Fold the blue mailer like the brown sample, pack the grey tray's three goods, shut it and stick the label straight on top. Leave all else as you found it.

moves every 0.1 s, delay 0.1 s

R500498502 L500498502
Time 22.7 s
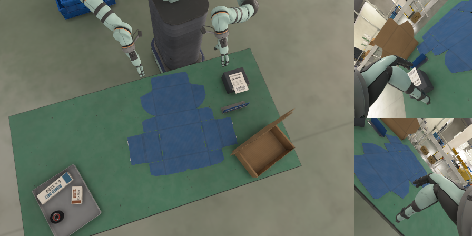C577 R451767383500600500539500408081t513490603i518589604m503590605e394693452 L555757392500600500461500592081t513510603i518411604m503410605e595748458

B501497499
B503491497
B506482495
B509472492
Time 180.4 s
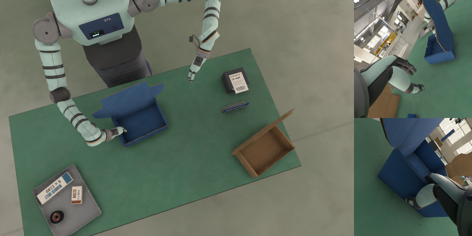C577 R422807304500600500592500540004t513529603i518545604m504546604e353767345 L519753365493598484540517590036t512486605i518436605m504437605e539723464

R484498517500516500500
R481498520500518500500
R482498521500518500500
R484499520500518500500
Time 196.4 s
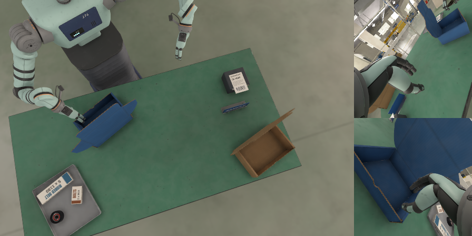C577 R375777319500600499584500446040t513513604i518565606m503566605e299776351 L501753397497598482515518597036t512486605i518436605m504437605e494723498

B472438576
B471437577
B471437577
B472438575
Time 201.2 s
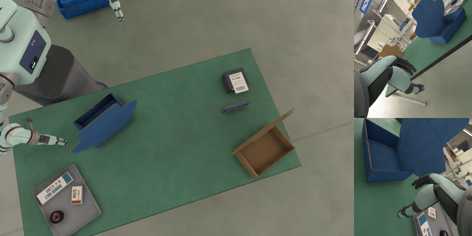C577 R351779286501600500597500477073t512497605i518582606m503582605e269777280 L425753448508598485453518586036t512486605i518436605m504437605e360731523

R478500478499509501500e484503512
R491500492
hold
hold
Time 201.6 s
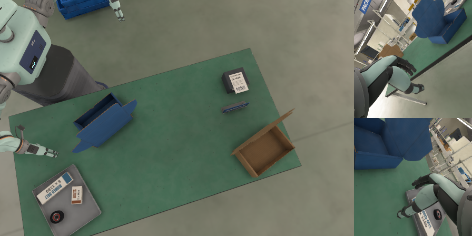C577 R342779276500600500593500464073t512496605i518582606m503582605e261779286 L425753448509598485453518586036t512486605i518436605m504437605e360731523

hold
Re493490496
Re486479494
Re485475494
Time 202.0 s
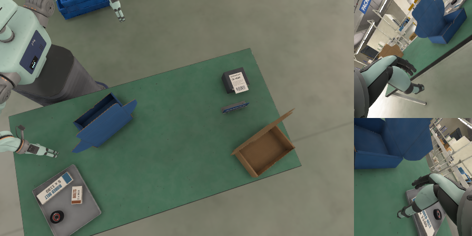C577 R342779276500600500593500464073t512496605i518582606m503582605e257774284 L426753448508598485453517586036t512486605i518436605m504437605e360731523

hold
Re497494499
hold
hold
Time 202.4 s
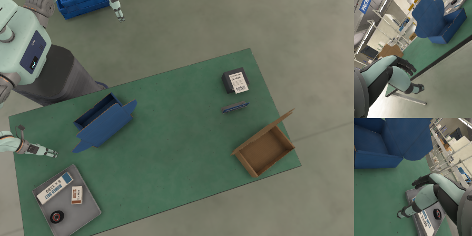C577 R342779276500600500593500464073t512496605i518582606m503582605e255770284 L425753448508598485453518586036t512486605i518436605m504437605e360731523

hold
R500500478500504500500
R502501457500509500500
R503502449500510500500e511506495
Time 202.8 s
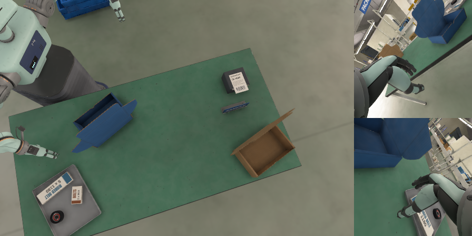C577 R342779273500600500592500462073t512496605i518582606m503582605e255770283 L425753448508598485453518586036t512486605i518436605m504437605e360731523

R502502449500510500500e515505494
R502502449499511500500e516502492
R502502449499511500500e517501491
R502502449499510500500e519500490
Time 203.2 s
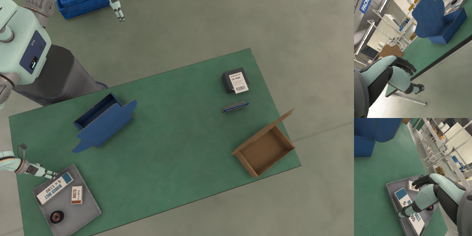C577 R343781247500600501584501446073t512496605i518582606m503582605e263771279 L426753448508598485453518586036t512486605i518436605m504437605e360731523

R503501449498510500500e521498489
R503501449498511500500e522497489
R502502450499511500500e523496489
R502505452499509500500
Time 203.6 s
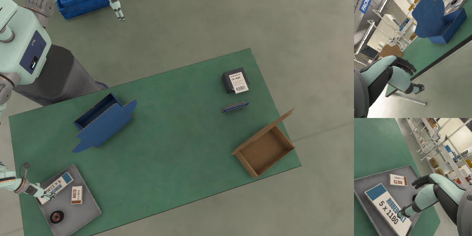C577 R345782225500600501575501434073t512496605i518582606m503582605e272769274 L426753448508598485453518586036t512486605i518436605m504437605e360731523

R502510455498507499500
R501516459498505500500
R501521463
R502523466499501500500
